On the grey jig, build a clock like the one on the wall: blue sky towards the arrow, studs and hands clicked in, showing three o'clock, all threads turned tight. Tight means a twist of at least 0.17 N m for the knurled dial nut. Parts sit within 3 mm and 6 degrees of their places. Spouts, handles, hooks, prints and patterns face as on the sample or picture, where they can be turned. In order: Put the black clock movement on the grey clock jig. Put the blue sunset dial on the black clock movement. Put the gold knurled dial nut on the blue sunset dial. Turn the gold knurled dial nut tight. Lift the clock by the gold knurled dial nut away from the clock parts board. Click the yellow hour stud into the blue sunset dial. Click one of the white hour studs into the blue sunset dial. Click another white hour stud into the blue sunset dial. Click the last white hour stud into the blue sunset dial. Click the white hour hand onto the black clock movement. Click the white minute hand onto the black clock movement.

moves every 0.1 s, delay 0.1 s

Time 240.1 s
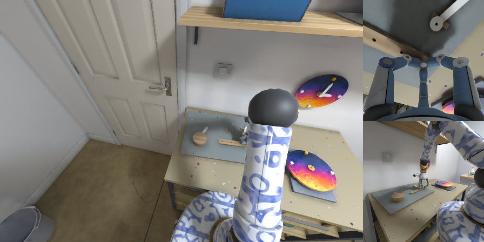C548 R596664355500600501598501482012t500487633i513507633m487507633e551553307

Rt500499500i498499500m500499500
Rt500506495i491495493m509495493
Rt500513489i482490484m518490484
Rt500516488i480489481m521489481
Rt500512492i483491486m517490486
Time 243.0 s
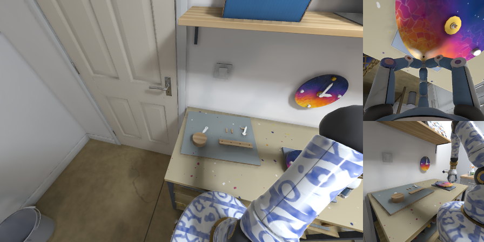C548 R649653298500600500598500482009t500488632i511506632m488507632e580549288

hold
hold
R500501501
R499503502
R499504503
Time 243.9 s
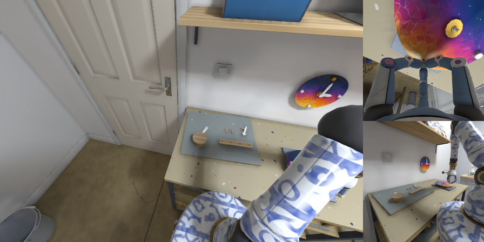C548 R649655299500600500598500482009t500488632i511506632m488507632e581550289

R500502500
R500503500
R500503500
R500502500
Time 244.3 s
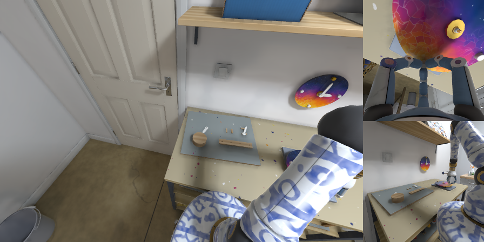C548 R649657299500600500598500482009t500488632i511506632m488507632e581550290

R500503500t500513491i481489483m520489482
R500504500t500515489i479488480m522488479
R500505500t500516488i477487477m524487477
R500506500
R500507500
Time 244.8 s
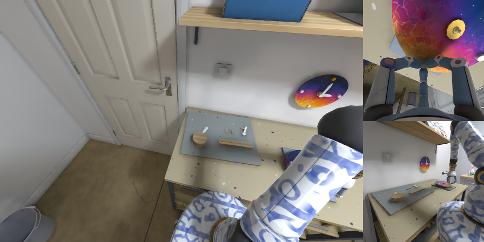C548 R649657299500600501598500482009t500489631i511507632m488507632e582550290

R500508500
R500510500t500517487i477487478m523487478
R499511500
R500500500
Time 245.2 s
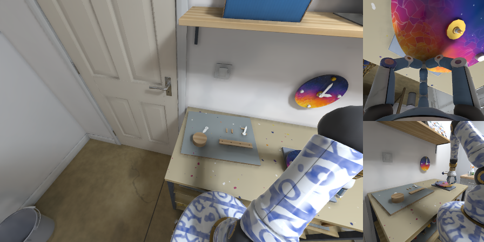C548 R649657299501600501598499482010t500489631i512507631m488507632e582550290

hold
hold
hold
hold
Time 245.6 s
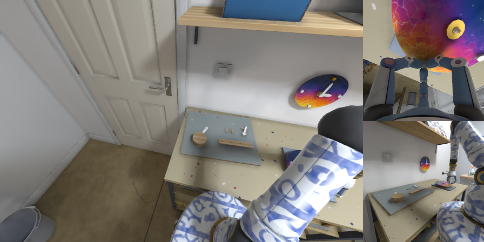C548 R649657299500600500598500482009t500489631i512507632m488507632e581550290

R500501500
R499498500
R499494499500500501500
R500490499t500515488i479488480m522487480
R500489500t500512491i483490485m517490485
R500492500500499500500i483490486m517490486
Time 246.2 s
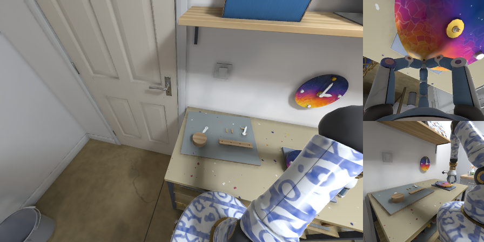C548 R649654298499600500598501482009t500489631i512506632m488507632e580549289

hold
hold
hold
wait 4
R500501500
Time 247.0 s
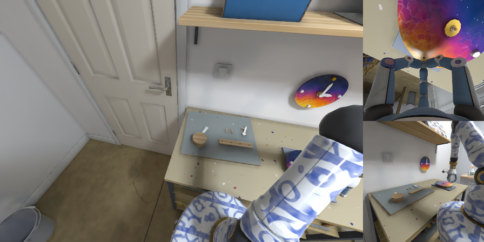C548 R649652298499600500598501483009t500489632i512506632m488507632e580549288

R500503501
R500505501500501500500
R500506500
R500506500
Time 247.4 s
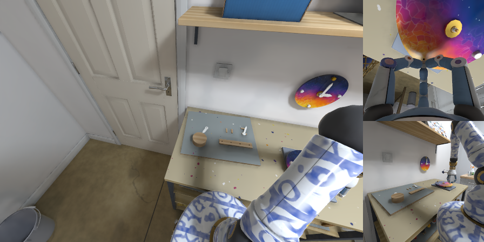C548 R649655299499600500598501482009t500489632i512506632m488507632e581550289

R500505500
R500503500
R500502499
R500503499
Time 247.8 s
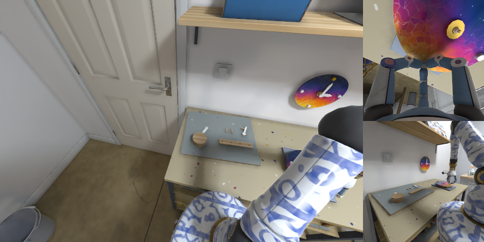C548 R649656299499600500598501482009t500489632i512506632m488507632e581550289

R500503500
R500502500
R500503500t500514490i481489483m519488483
R500504500t500515488i479488480m521487481
R500505500t500517487i477487478m523486478
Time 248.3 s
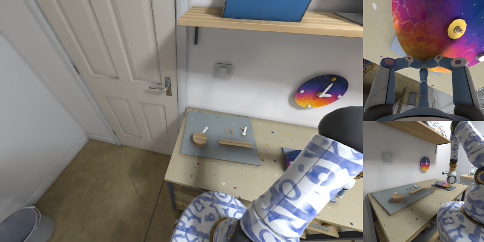C548 R649657299499600500598501482009t500489631i511507632m488507632e582550290

R500506500500500500500
R500504501t500514488i480489481m520488481
R500503501t500513489i481489483m519488483
R500504501t500515488i479488480m521487480
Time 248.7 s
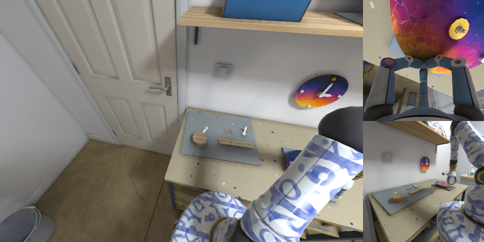C548 R649659299500600501598500482009t500489631i511506632m488507632e583551290

R499505501t500517487i477487478m523486478
hold
R500505501
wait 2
R500502501t500511492i485491488m515491488
R500499500t500502499i497498499m503498499
Rt500499500i501500500m499500500
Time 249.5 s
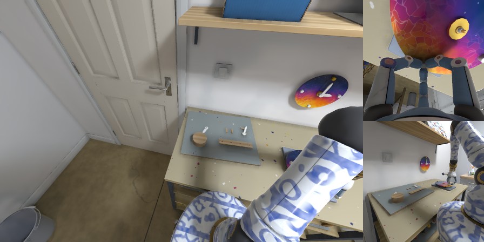C548 R649658298500600501598501482009t500488632i511506632m488507632e582551290

Rt500498500i501501500m499501500
Rt500498500i502501500m498501500
Rt500498500i502501500
R499498500t500498500m498501500
R498490501t500495500i504502500m496502500
R495483505t500495500
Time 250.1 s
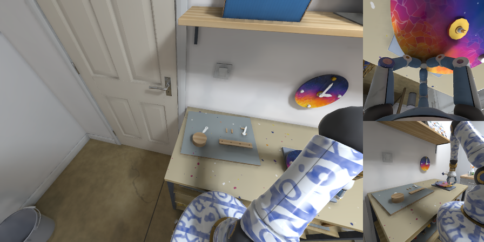C548 R648657298499600500598501482016t500485632i514508632m486508632e581550289

R482485516i503502500
R467491527t500498501m499501500
R460496532500499500500
R459498533
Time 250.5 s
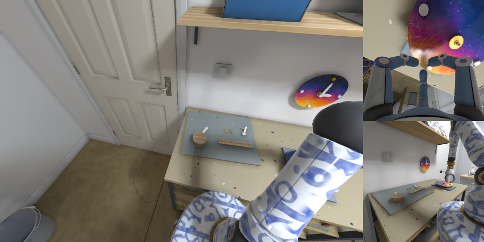C548 R638652307500600500598500482024t500480632i518510632m483510632e571545289

R459499533500499500500
R458500534
R458500534
R458500533500499500500
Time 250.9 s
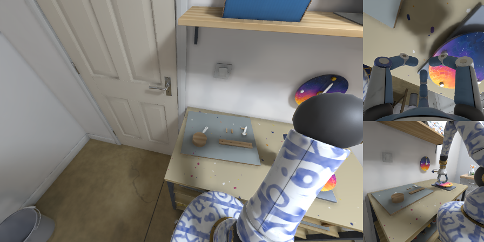C548 R620652322500600500599500483024t500480633i518510632m483510632e560542290

R458500533
R459499534501499501500
R459499534
R459500533500499500500
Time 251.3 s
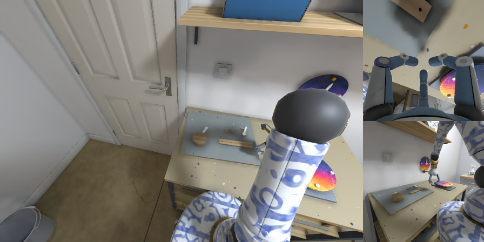C548 R601652337500600500599500485024t500480633i518510632m483510632e552542293

R458500533500499500500
R458500534
R459500533500499501500
R459500533
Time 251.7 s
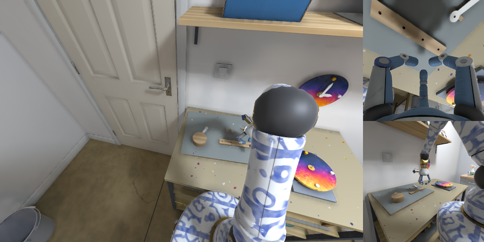C548 R583652352500600500599500486024t500480633i518510632m483510632e544545297

R459500534501499500500
R458500534
R458500533501499501500e480513514
R459500533
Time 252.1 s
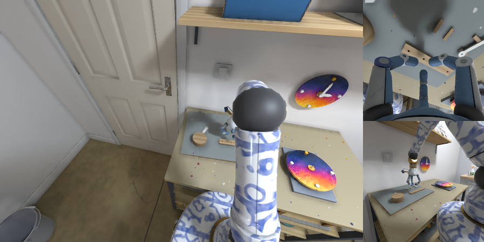C548 R564652367500600500599500487024t500480633i518510632m483510632e535550303

R459500533500499500500
R459501532500499500500
R464504529501499500500
R472507523
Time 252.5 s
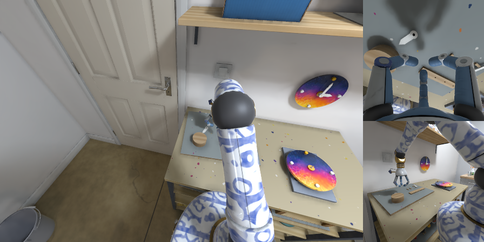C548 R546652382500600499599500488024t500480633i518510632m483510632e528558310

R483510513
R494511505
R500507501
hold
